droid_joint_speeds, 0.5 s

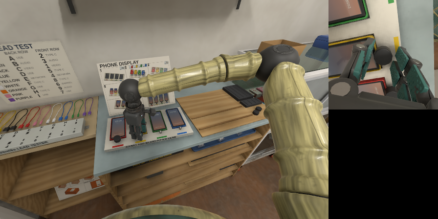R joints 108 18 79 117 -77 -78 -160, 541 122 903, 0 0 -100, -97 24 0, 41. Torso joints 533. Base. Camera 135 0 1390, 76 0 -65, 1 -100 0

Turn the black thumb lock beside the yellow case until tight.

[0.01, 0.00, -0.01, 0.00, 0.01, 0.01, 0.18, 0.78, 0.001, 0.000, 0.000, 0.000]
